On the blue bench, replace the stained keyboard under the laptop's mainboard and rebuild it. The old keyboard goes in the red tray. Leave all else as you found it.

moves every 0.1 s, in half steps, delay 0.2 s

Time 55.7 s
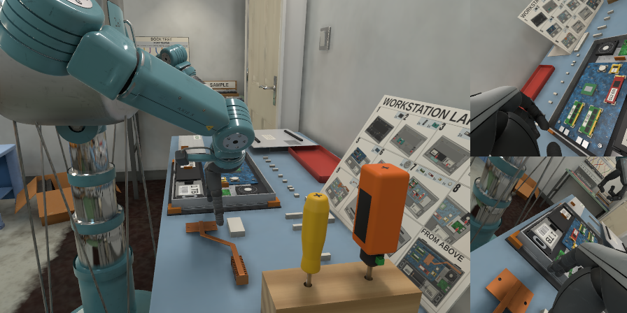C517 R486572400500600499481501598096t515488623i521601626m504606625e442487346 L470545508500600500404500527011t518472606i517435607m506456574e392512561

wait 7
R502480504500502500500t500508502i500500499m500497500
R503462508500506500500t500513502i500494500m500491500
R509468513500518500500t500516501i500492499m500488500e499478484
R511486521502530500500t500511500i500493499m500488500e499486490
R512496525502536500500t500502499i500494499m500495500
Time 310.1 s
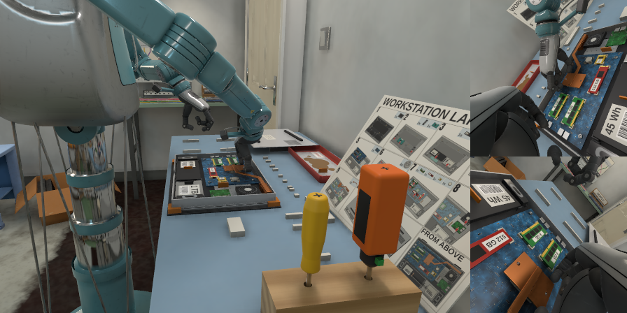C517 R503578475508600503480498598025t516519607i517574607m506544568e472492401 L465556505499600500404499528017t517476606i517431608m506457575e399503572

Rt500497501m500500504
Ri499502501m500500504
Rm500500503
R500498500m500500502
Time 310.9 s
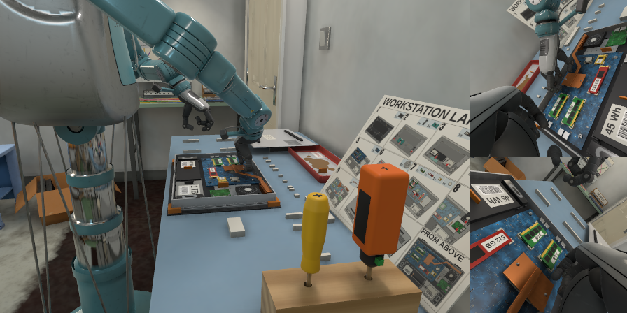C517 R503577475508600503480498598032t515514608i516579609m506544574e473492401 L465556505499600500404499528017t517476606i517431608m506457575e399503572

R494486500t502511499i502489499
R490488497500500504500t502511499i502489499
R486494495498500504500t501505500i500498500
R482500495498500506500t500504498i500496498m500500499
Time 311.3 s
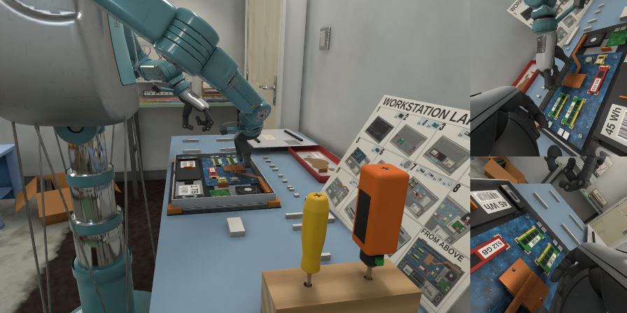C517 R502575475507600503480498598021t516521607i517572608m506544574e474490400 L465556505499600500404499528017t517476606i517431608m506457575e399503572

R480502495498500506500t499495500i500497500m500500501
R480502497496502506500t500499500
R484500497496500506500t500502501i500498501m500500501
R488500497t501504500e504492500
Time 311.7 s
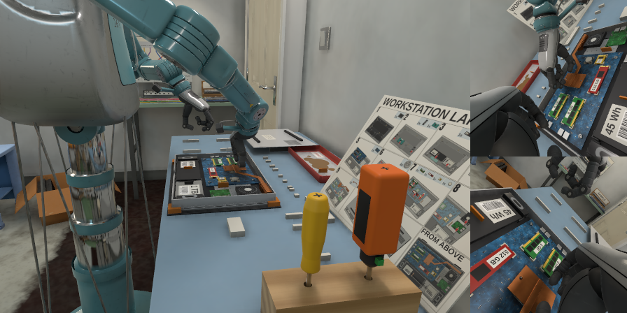C517 R499574474503600502480499598015t517525606i517568607m506544574e474490398 L465556505499600500404499528017t517476606i517431608m506457575e399503572

R494500498500500502500i500498499
Rt501509497i502490496m500500497
Rt500501500i500499500m500500499
Rt500503499i500497499
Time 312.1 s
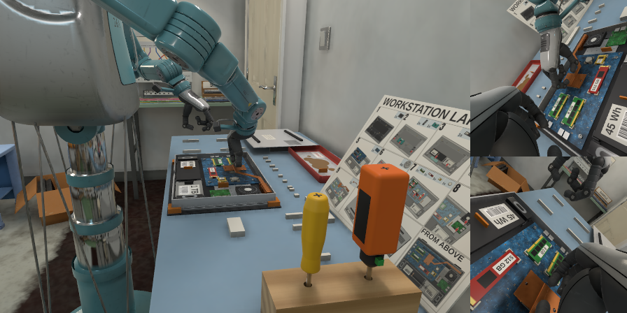C517 R496574474501600500480500598013t517527607i517566608m506544575e475488398 L465556505499600500404499528017t517476606i517431608m506457575e399503572

R500502500t500497501i499505502m500500502
R500508500m500500501
R498516502
R498518502
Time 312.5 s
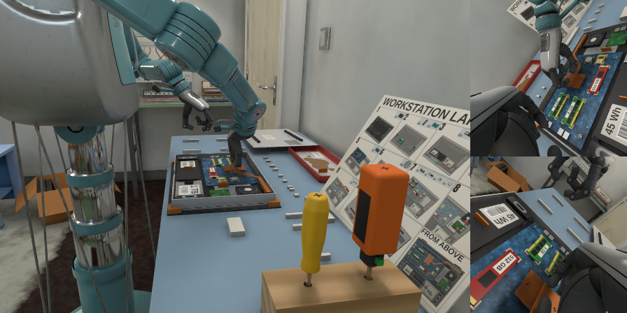C517 R496575473501600500481500598008t517530606i518562607m506543574e475489398 L465556505499600500404499528017t517476606i517431608m506457575e399503572

R500516502
R500518498500500502500
R500522498
R498524498i499502502
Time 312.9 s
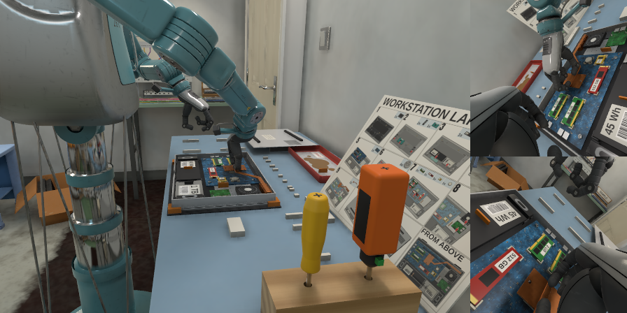C517 R496577474500600500481500598011t518528606i518564606m506543574e474490399 L465556505499600500404499528017t517476606i517431608m506457575e399503572

R498520498t499500502
R500510498i499502503
R500500498i499503503
R500490500t499499502i499503503
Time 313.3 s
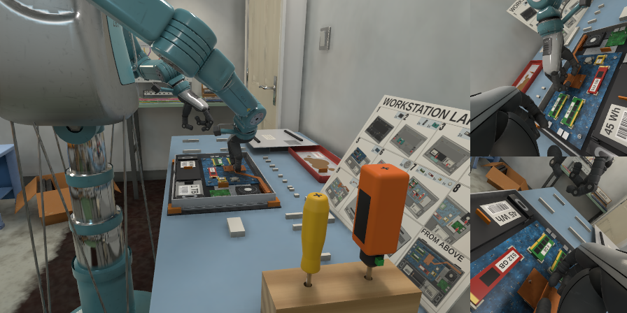C517 R496577474500600500481500598010t518529605i518565606m506543574e473491400 L465556505499600500404499528017t517476606i517431608m506457575e399503572

R500484500
R498486500i500501500
Rt500500499i500499499
Ri500498499
